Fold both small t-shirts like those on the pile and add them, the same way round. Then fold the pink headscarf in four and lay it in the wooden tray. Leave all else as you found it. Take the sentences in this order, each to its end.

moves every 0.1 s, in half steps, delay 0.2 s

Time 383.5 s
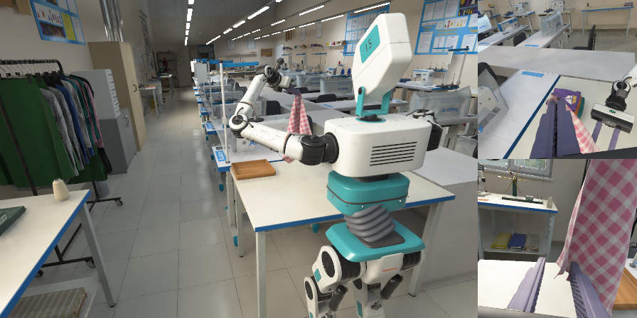C522 R589622587404527497497500600039e722586561 L576553601569546556562500422002e499571514

hold
hold
hold
hold
hold
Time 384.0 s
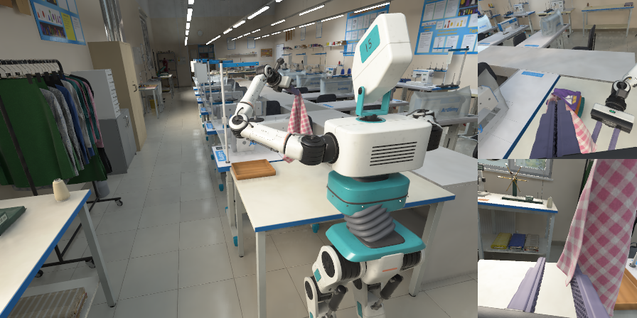C522 R589622587404527497497500600039e722586561 L576553601569546556562500422002e499571514

hold
hold
hold
hold
hold
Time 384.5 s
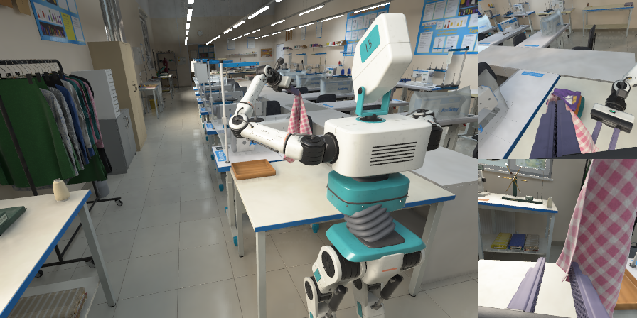C522 R589622587404527497497500600039e722586561 L576553601569546556562500422002e499571514

hold
hold
hold
hold
hold
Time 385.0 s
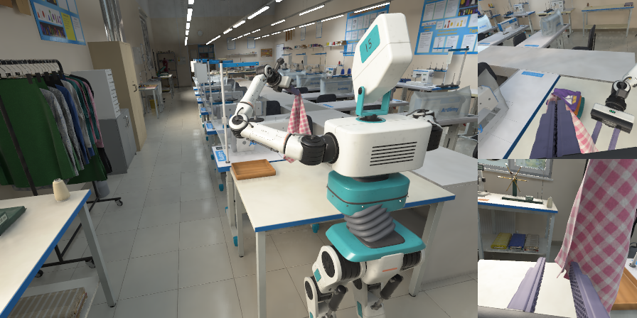C522 R589622587404527497497500600039e722586561 L576553601569546556562500422002e499571514

R500498500500500500491
R500498500500500500481
R500498500
R500496500500500500472
hold
R500498500
hold
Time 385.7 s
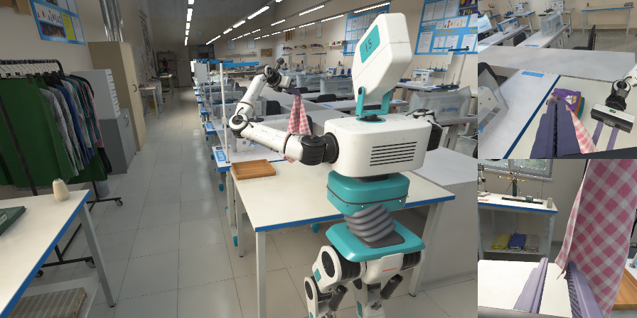C522 R589621587404527497497500600019e722586561 L576553601569546556562500422002e499571514

hold
hold
hold
hold
hold
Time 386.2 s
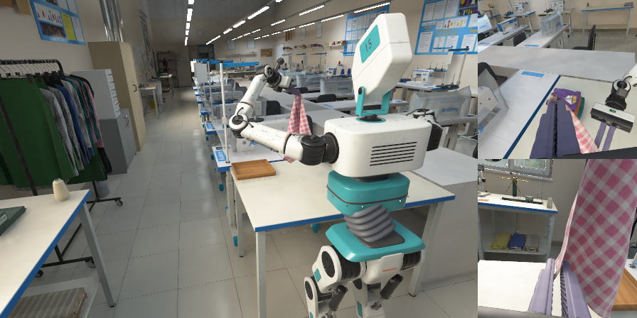C522 R589621587404527497497500600011e722585561 L576553601569546556562500422002e499571514

hold
hold
hold
hold
hold
hold
hold
hold
hold
hold
hold
hold
hold
hold
hold
hold
hold
hold
hold
hold
hold
hold
hold
hold
hold
hold
hold
hold
hold
hold
hold
hold
hold
hold
hold
hold
hold
hold
hold
hold
hold
R500500500500500500495
R500500500500500500495
R500500500500500500495
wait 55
R518496509502498494500 L491506499499506502500
R535492520502496487500 L484510499497510505500
R541490525499496483500 L483512501496510507500
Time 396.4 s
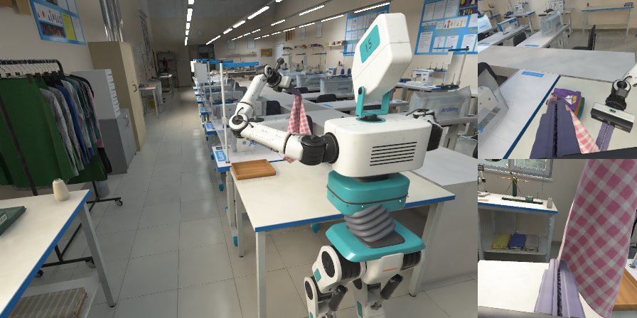C522 R590621587404527496496500600002e722585561 L575553601570546555562501421002e499571514

R541490522500498481500 L484514499494510508500
R540488524502498482500e502444489 L484516499494512508500
R536486521502496482500e496448492 L486516500496512507500
R536484521500496481500 L484520502496510507500
R536484521500496481500 L484522502496510507500
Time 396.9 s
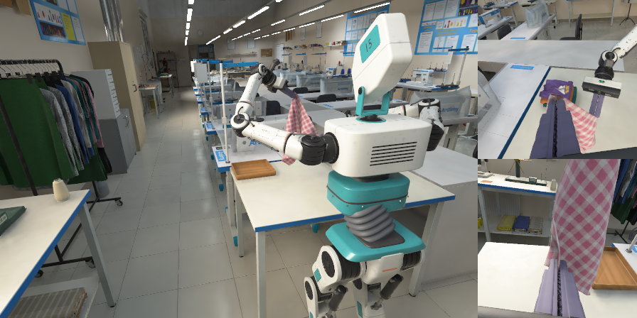C522 R601617594409542494494499600002e723573559 L571557600572553545553501415002e501571517

R533484522501496484500 L487522501496510507500
R531484523501498484500 L490522501494510508500
R532482521502498482500 L492524502494510508500
R529480521502496482500 L491524503497510508500
R528480523507498483500 L491526503501510510500
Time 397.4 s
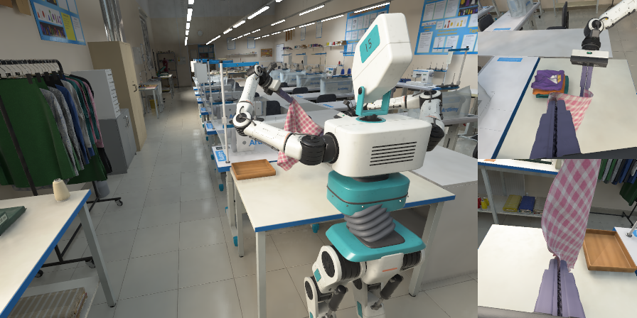C522 R610613600418556492491500600002e722563557 L567563601572560536545500410002e503571520

R528480526512500482500 L491528506506510513500
R528476523515500481500 L494528506509508515500
R526474522515500481500 L494530506510508514500
R527472525517500482500 L491534506510508514500
R524470525517498482500e483462486 L490538508507508514500
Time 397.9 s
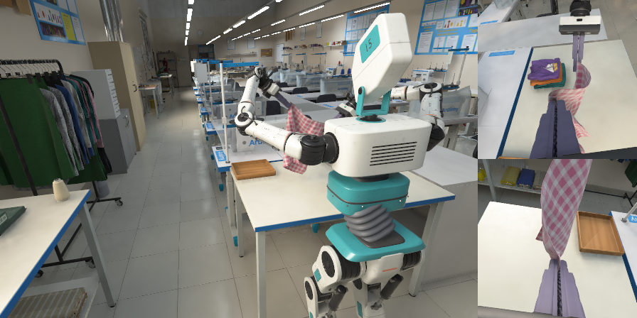C522 R618607606429570497489492599002e719554555 L565571602568566532536508407002e505571522

R524470525517498482500 L492538509507508514500
R523468527517500482500e486476493 L494540508510508514500
R523466527515500481500e488484497 L494542508510508514500
R521466523514500483500 L493542507510508514500
R520464525515500484500 L493544507509510515500
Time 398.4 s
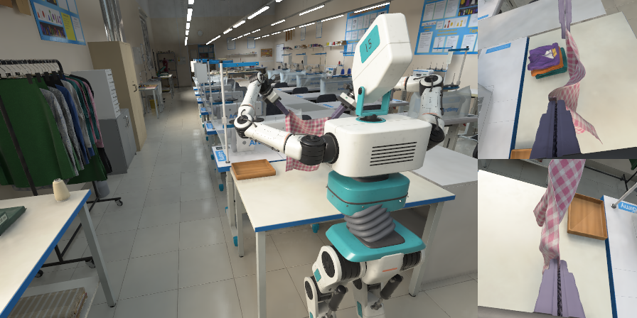C522 R625598614441581508485479597002e715546552 L563581604561572533526521406002e504574522

R518466524515500484500 L494542508508508513500
R510480514509500489500 L498526506504504508500
R504492505
hold
hold
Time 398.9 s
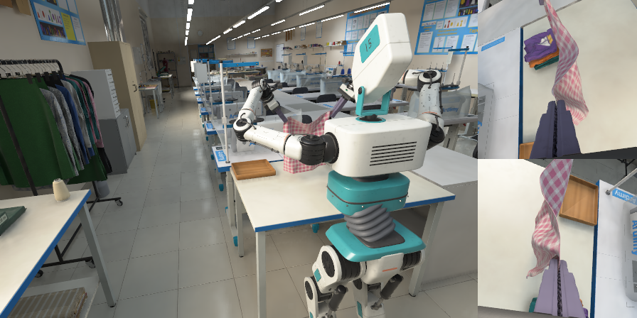C522 R629591619452586518482470594002e711540550 L562591606555576534518529406002e503577522

hold
hold
hold
hold
hold
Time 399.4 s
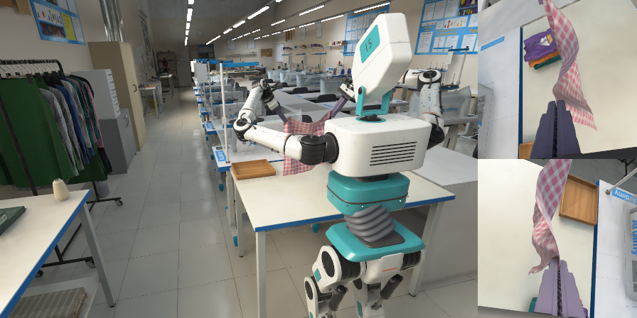C522 R629590619452586518482470594002e711540550 L562591606555576534518529406002e503577522

hold
hold
hold
hold
hold
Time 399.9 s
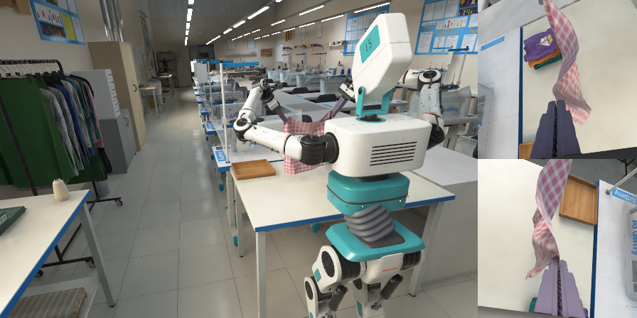C522 R629590619452586518482470594002e711540550 L562591606555576534518529406002e503577522

hold
hold
hold
hold
hold
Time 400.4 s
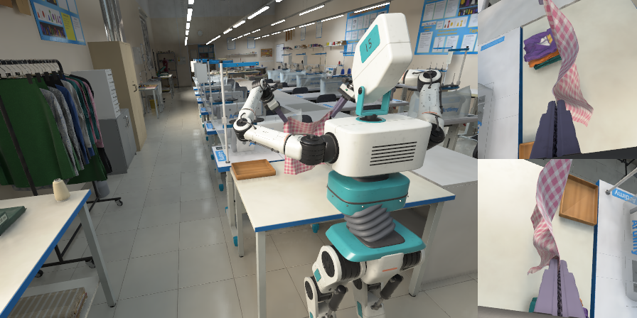C522 R629590619452586518482470594002e711540550 L562591606555576534518529406002e503577522

hold
hold
hold
hold
hold
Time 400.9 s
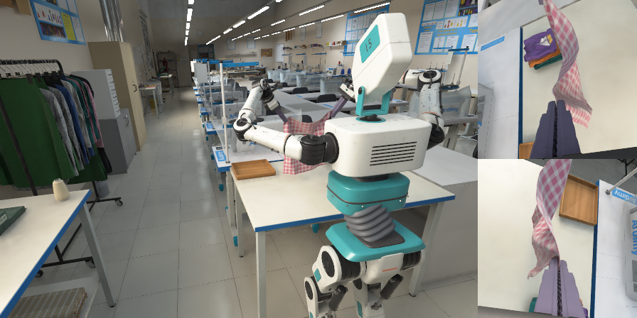C522 R629590619452586518482470594002e711540550 L562591606555576534518529406002e503577522

hold
hold
hold
hold
hold
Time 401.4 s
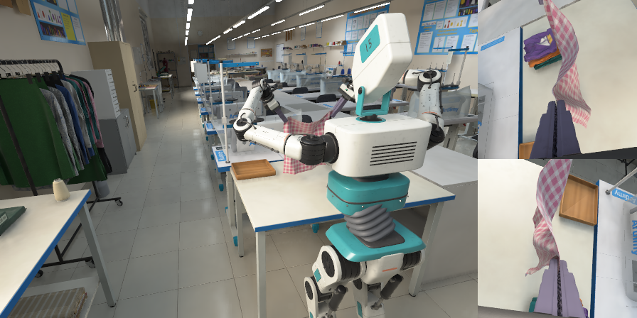C522 R629590619452586518482470594002e711540550 L562591606555576534518529406002e503577522

hold
hold
hold
hold
hold
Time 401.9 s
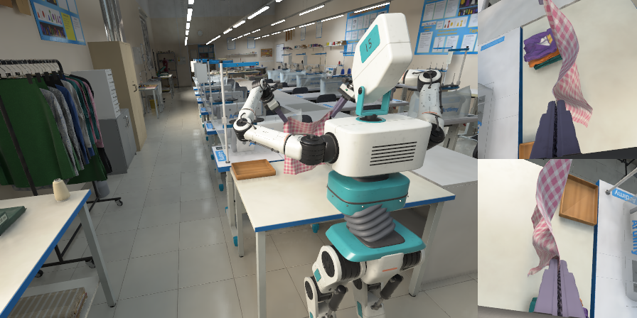C522 R629590619452586518482470594002e711540550 L562591606555576534518529406002e503577522

hold
hold
hold
hold
hold
hold
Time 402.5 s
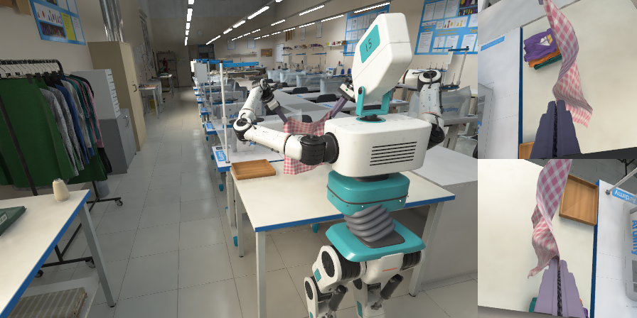C522 R629590619452586518482470594002e711540550 L562591606555576534518529406002e503577522

hold
hold
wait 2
R500504529504500498500 L494502527504500501500
R501506556508502498500 L486506553509500501500
R503510562508502498500 L484514561509502501500
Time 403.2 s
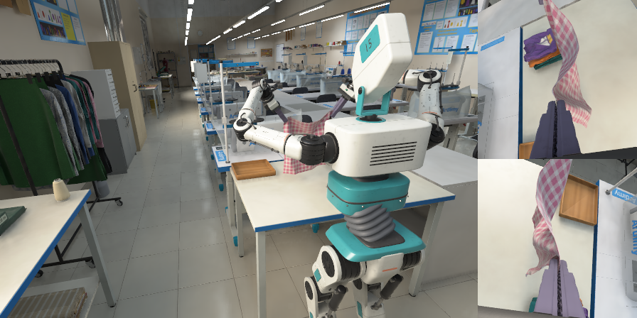C522 R629590620452586518482470594002e711540550 L561591607555576534518529406002e503577522

R504512555508502498500 L486514553509500501500
R502514544511502498500 L489514543511498502500
R500516536511502498500 L490518534509500504500
R502518523508502498500 L493522522508500503500
R503522514507502500500 L495524511506498502500
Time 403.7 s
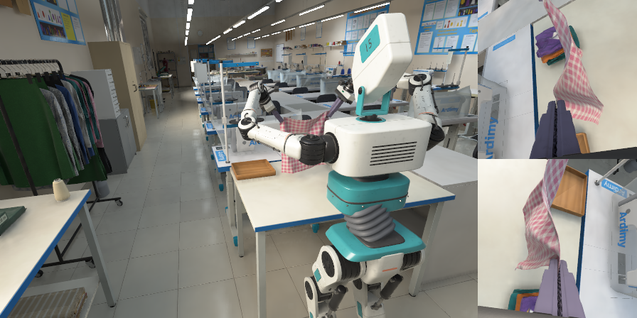C522 R630594634454585526483463591002e705544556 L558594621554574540517537409002e509578527

R504530505504502498500 L495530504505498503500
R504538501 L497536501
R502542501501500498500 L498542499499498502500
R503544499501500498500 L498542499499498502500
R503542492499502497500 L501542491498500503500
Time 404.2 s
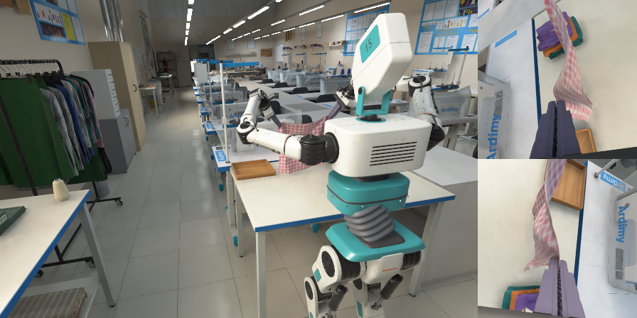C522 R630602637456585530483460590002e705546557 L556603623552573543517541410002e507582526

R504540483497502498500 L501540484496500502500
R505540474497500498500e522516500 L503540473
R506542466497500498500e530520498 L506540466496500499500
R508540459497500498500e529512493 L508540459
R508538455497500498500e527506489 L508538455496500499500
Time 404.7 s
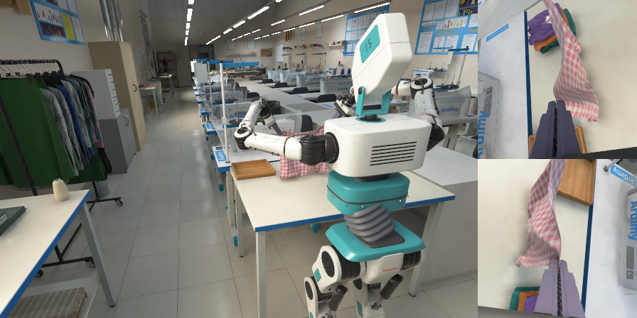C522 R631614633458586529483461591002e709549557 L557614619551575542517539410002e504588523

R509538453497500498500e528512490 L506538454e477508463
R510538456497502498500e529516493 L508538455496500499500e477506466
R509538458494502498500 L509536458494500501500e483508472
R508538459494500498500 L508536459493500500500e487510477
R508538459494500498500e517514497 L508538459493500500500e487514477
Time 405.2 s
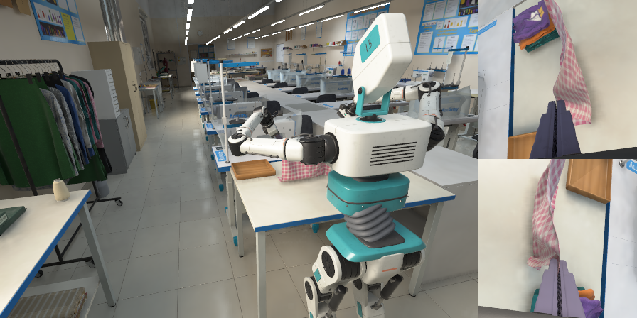C522 R634625620460588527483464592002e717553555 L559625606550577540517536408002e497591514

R508536459492500497500e516522501 L508536459494500498500
R508538459492500497500 L508534459494500498500
R506538461494500498500 L508536459493500500500
R508536459494500498500e517518497 L508536459493502500500
R509536458494500498500e518524498 L508534459493502500500
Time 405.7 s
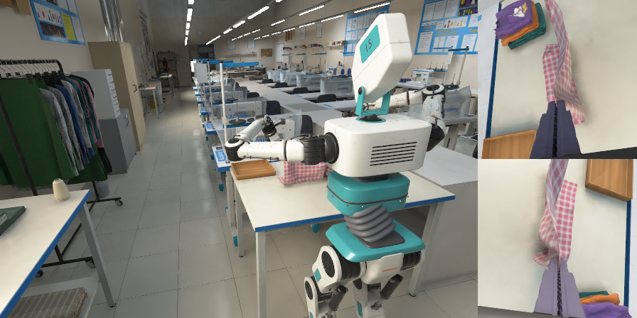C522 R636635609462590521483470594002e722557554 L561635595550579535518530406002e493595506

R509536458494500498500e517520497 L506534458493500500500
R508532459494500498500 L509534458493500500500
R509532458493500496500 L507532457494500498500
R508532455492500497500e511516498 L509530458494500498500
R508530455494500498500e517526497 L508530455493500500500
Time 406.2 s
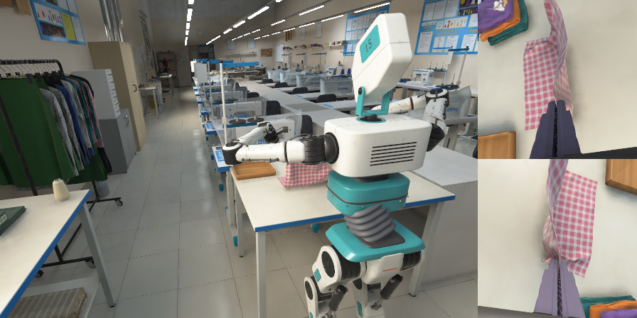C522 R638644599463591517483475595002e726561553 L563644585550581530518525405002e491597500

R508528455494500498500e515520495 L509528453493500500500
R508528452492500497500 L509528451491500499500
R509528451493500496500 L509528451492500497500
R509526451493500496500e509514497 L510526452494502498500
R509524451492500497500e515526495 L509526451494502498500
